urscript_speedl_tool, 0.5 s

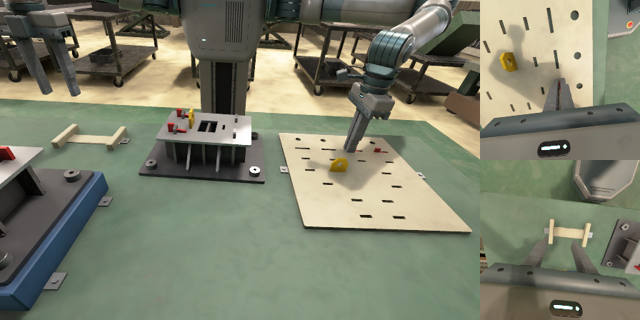R -432 225 561, 0 100 0, 100 0 -4, 60. L 338 346 556, 0 100 0, -1 0 100, 5. Camera 358, 4 60 80, 100 -6 0

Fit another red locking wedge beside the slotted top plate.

speedl(in_tool([0.000, 0.000, 0.000, 0.00, 0.00, 0.00]), a=5) # right
rq_move(136) # right
speedl(in_tool([0.021, 0.000, -0.080, 0.00, 0.00, 0.22]), a=5) # left
rq_move(255) # left
